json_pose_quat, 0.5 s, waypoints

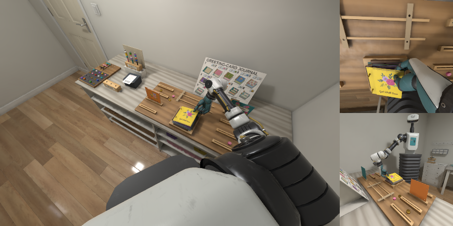R 394 -373 110, 0 89 -46, -11 -46 -88, 0, tips 19 56 117, 24 69 126, 6 68 126, -10 40 66, -22 39 59. Base. Head -25 55. Camera 57 -36 733, 52 -24 -82, -42 -91 0
{"arm": {"position": [0.394, -0.373, 0.110], "rotation": [0.519, -0.853, 0.047, 0.028], "gripper": 0.000, "thumb": [0.019, 0.056, 0.117], "index": [0.024, 0.069, 0.126], "middle": [0.006, 0.068, 0.126], "ring": [-0.010, 0.040, 0.066], "little": [-0.022, 0.039, 0.059]}, "base": [0.000, 0.000, 0.000], "head": [-0.438, 0.960]}

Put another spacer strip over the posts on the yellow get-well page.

{"arm": {"position": [0.393, -0.373, 0.111], "gripper": 0.018, "thumb": [0.016, 0.034, 0.123], "index": [0.024, 0.070, 0.126], "little": [-0.021, 0.039, 0.059]}, "base": [0.000, 0.000, 0.001]}
